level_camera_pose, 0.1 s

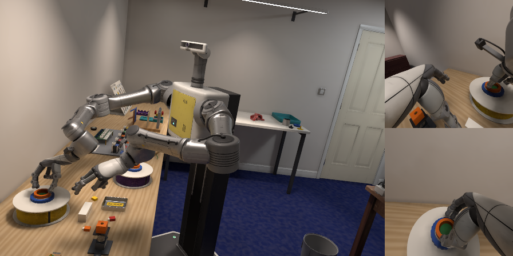R -496 603 1006, -13 90 -42, -95 0 31, 48, tips 13 18 134, 26 82 135, 7 84 135, -11 43 71. L -295 541 945, -50 86 8, 51 21 84, 104, tips 9 10 133, 25 -113 135, 7 -113 135, -11 -44 71. Base. Camera 1513, 4 27 96, 99 -14 0
R376651502487590458405500531048t500500500i500500500m500500500r500500500 L426635486450586508551521584104t500500500i500500500m500500500r500500500 B500500500

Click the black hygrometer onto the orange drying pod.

R375649505487590459405500531059t499495500i499507500m500505500 L426635486451587508551521584103t500499500i501499500r500500499
